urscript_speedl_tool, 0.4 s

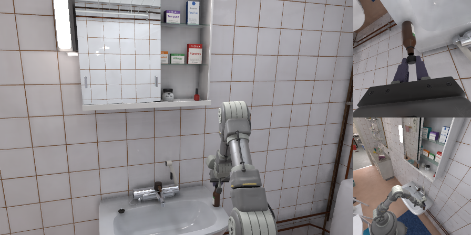R 224 648 1188, 2 76 65, -100 2 0, 23. Camera 784, 0 24 97, 100 -2 0

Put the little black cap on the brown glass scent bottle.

speedl(in_tool([0.011, 0.001, 0.015, 0.00, 0.00, 0.00]), a=5)
rq_move(255)
